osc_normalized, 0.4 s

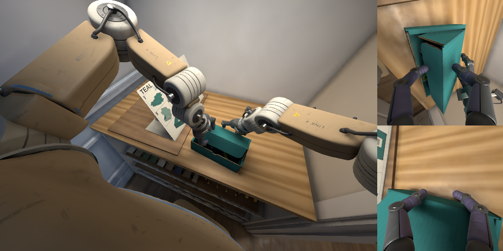R 539 71 70, 42 32 -85, 17 -95 -27, 53, tips 0 -35 146, 0 34 146. L 409 136 132, 47 -17 -87, 88 1 47, 49, tips 0 33 146, 0 -32 147. Base. Head 32 49. Camera 86 42 567, 55 34 -76, 52 -85 0

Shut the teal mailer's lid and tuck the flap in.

[0.000, 0.000, 0.000, 0.000, 0.000, 0.000, 0.16, 0.000, 0.000, 0.000, 0.000, 0.000, 0.000, -0.032, -0.004, -0.101, 0.009, 0.124, 0.012, 0.40, 0.000, -0.006, -0.008, 0.000, 0.000, 0.000, 0.000, 0.000, 0.000, 0.000, 0.000]
